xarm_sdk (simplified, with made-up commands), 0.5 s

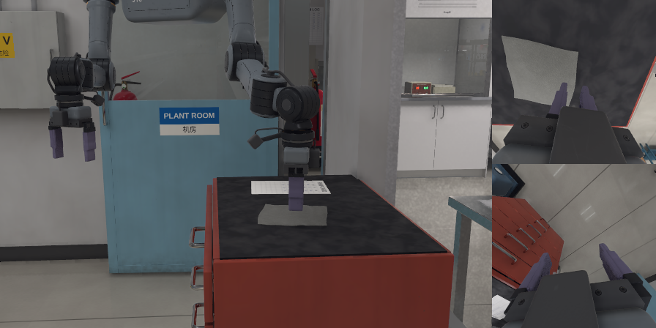R 463 -18 1039, 0 0 -100, 0 -100 0, 94. L 452 573 977, -2 -1 -100, 96 28 -2, 27. Camera 1430 902 1271, -89 -41 -20, -41 91 -1
right.set_servo_cartesian([462.7, -18.5, 1038.6, 180.0, 0.0, 0.0])
right.set_gripper_position(850)
left.set_servo_cartesian([451.5, 572.6, 977.2, -178.6, 0.2, 106.2])
left.set_gripper_position(243)

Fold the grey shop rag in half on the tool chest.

right.set_servo_cartesian([462.7, -18.6, 1038.5, 180.0, 0.0, -0.1])
left.set_servo_cartesian([448.4, 565.5, 953.5, -178.5, 0.1, 107.8])
